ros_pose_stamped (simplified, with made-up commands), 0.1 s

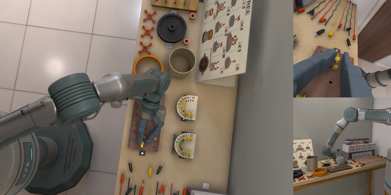R 557 138 52, -10 -82 -56, -99 2 14, 15. Base. Camera 559 135 1301, 0 13 -99, 99 13 1
pose: {position: {x: 0.5572, y: 0.1385, z: 0.0518}, orientation: {x: 0.643, y: -0.606, z: 0.280, w: 0.376}}
gripper: {position: 0.0153}
base: {forward: 0.0000, left: 0.0000, turn_left: 0.000}

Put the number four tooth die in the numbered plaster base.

pose: {position: {x: 0.5572, y: 0.1383, z: 0.0475}, orientation: {x: 0.645, y: -0.604, z: 0.280, w: 0.375}}
base: {forward: 0.0000, left: -0.0002, turn_left: 0.000}
